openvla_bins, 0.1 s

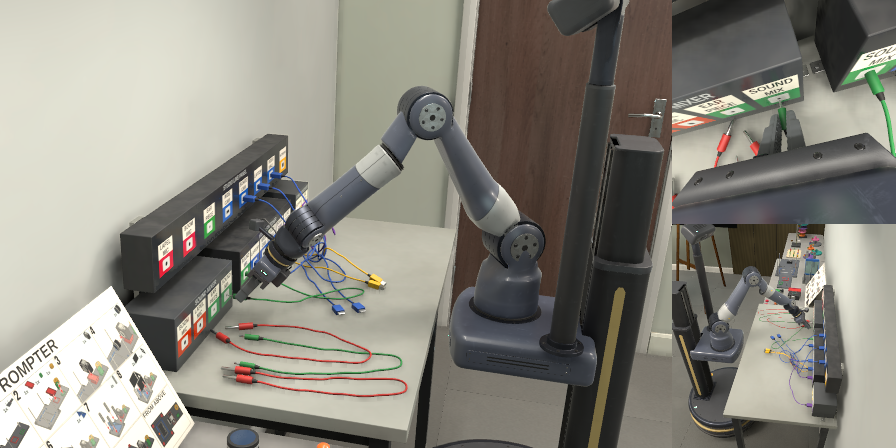R -204 154 1636, -64 67 39, 22 -32 92, 10. Base. Camera 758, 3 -94 -34

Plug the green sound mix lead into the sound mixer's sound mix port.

125 128 129 128 128 128 1 128 128 128
